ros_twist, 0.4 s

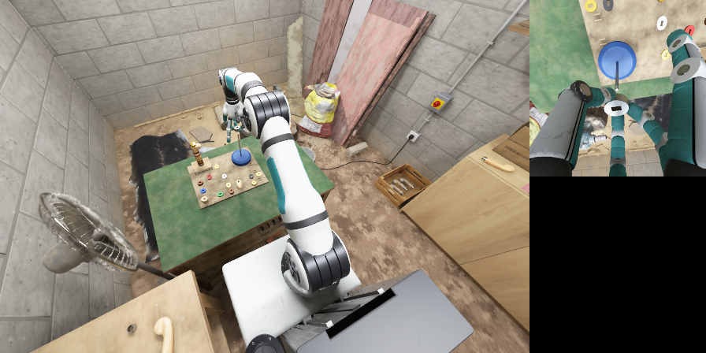R 766 -45 247, 0 0 -100, 88 47 0, 23, tips 0 -18 146, 90 -29 145, 11 17 145, -11 16 145, -89 -29 145. Base. Camera 11 155 895, 53 -25 -81, -42 -91 0

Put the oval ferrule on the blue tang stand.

twist: {linear: {x: -0.001, y: 0.000, z: 0.000}, angular: {x: 0.00, y: 0.00, z: 0.13}}
gripper: {position: 0.008}
thumb: {thumb_x: 0.000, thumb_y: 0.000, thumb_z: 0.000}
index: {index_x: 0.000, index_y: 0.000, index_z: 0.000}
middle: {middle_x: 0.000, middle_y: 0.000, middle_z: 0.000}
ring: {ring_x: 0.000, ring_y: 0.000, ring_z: 0.000}
little: {little_x: 0.000, little_y: 0.000, little_z: 0.000}
cmd_vel: {linear: {x: 0.000, y: 0.000}, angular: {z: 0.000}}
